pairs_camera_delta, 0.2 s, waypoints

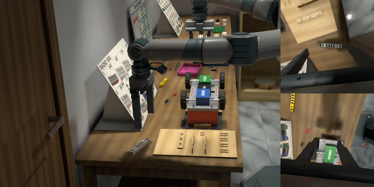R 285 -186 1984, 6 93 36, 98 1 -19, 65. L 17 88 1533, 7 93 37, -34 37 -87, 127. Base. Camera 760, -6 -93 -36

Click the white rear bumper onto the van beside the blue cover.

R: position x=-10 y=-103 z=+133 rotation rx=+0.2 ry=-0.4 rz=-0.5 | L: position x=-36 y=+54 z=+27 rotation rx=+0.5 ry=+12.3 rz=+5.7 | base forward=+0 left=+0 turn_left=+0.0
